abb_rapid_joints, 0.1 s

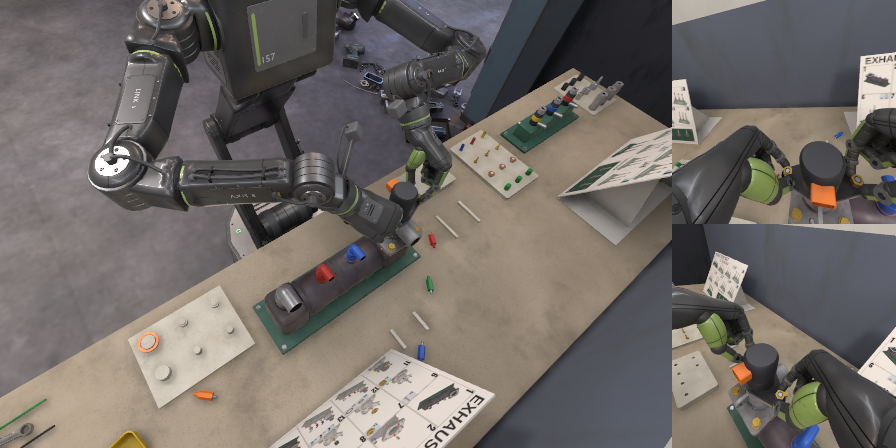R joints 78 40 -76 96 85 -53 34, 523 -43 214, -22 39 -90, 88 48 -1, 3, tips 15 34 124, 16 60 125, 6 44 72, -10 40 64, -21 40 57. L joints 68 31 -68 116 34 -93 108, 519 58 215, 21 -38 -90, -88 -48 -1, 2, tips 15 -35 124, 16 -60 125, 7 -44 70, -10 -40 62, -21 -39 56. Torso joints 444. Base. Camera 769 -378 821, -40 35 -85, 58 81 6
T_ROB_R: MoveAbsJ [77.9,39.5,-76.2,96.0,84.9,-53.0,34.4], vmax, fine, tool0;
T_ROB_R: g_MoveTo 2.5;
T_ROB_R: Set_thumb [15.2,34.3,123.7];
T_ROB_R: Set_index [16.0,59.8,124.8];
T_ROB_R: Set_middle [6.3,43.7,72.0];
T_ROB_R: Set_ring [-10.0,40.1,63.6];
T_ROB_R: Set_little [-21.2,39.6,57.5];
T_ROB_L: MoveAbsJ [68.3,31.4,-68.4,115.9,33.8,-93.3,108.5], vmax, fine, tool0;
T_ROB_L: g_MoveTo 1.7;
T_ROB_L: Set_thumb [15.1,-35.3,123.8];
T_ROB_L: Set_index [15.6,-59.9,125.3];
T_ROB_L: Set_middle [6.8,-44.1,70.1];
T_ROB_L: Set_ring [-10.1,-40.2,61.9];
T_ROB_L: Set_little [-20.8,-39.2,55.8];
Set_torso [443.7];
Set_base [0.0,0.0,0.0];

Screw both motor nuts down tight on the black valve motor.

T_ROB_R: MoveAbsJ [74.4,40.2,-72.9,105.1,64.5,-58.6,62.0], vmax, fine, tool0;
T_ROB_R: g_MoveTo 0.0;
T_ROB_R: Set_thumb [15.2,38.4,123.1];
T_ROB_R: Set_index [16.0,54.4,124.2];
T_ROB_R: Set_middle [6.3,43.7,69.0];
T_ROB_R: Set_ring [-10.0,40.1,60.6];
T_ROB_R: Set_little [-21.3,39.5,55.6];
T_ROB_L: MoveAbsJ [68.2,37.3,-66.9,114.3,42.8,-78.1,91.5], vmax, fine, tool0;
T_ROB_L: g_MoveTo 0.0;
T_ROB_L: Set_thumb [15.8,-40.7,122.4];
T_ROB_L: Set_index [16.4,-54.2,123.7];
T_ROB_L: Set_middle [6.8,-44.1,67.1];
T_ROB_L: Set_ring [-10.1,-40.2,58.9];
T_ROB_L: Set_little [-20.0,-39.0,54.4];
